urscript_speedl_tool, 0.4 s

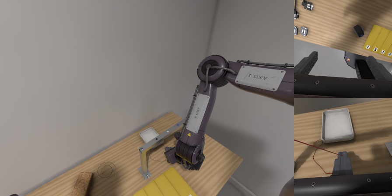R 84 620 440, -37 64 67, 87 0 49, 0. L -218 327 29, 0 100 0, 68 0 73, 110. Base. Camera 671, -2 55 84, 100 4 0

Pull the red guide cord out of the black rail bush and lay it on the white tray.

speedl(in_tool([0.000, 0.000, 0.000, 0.00, 0.00, 0.00]), a=5) # right
rq_move(255) # right
speedl(in_tool([0.000, 0.000, 0.000, 0.00, 0.00, 0.00]), a=5) # left
rq_move(0) # left
set_base([0.000, 0.000, 0.000])
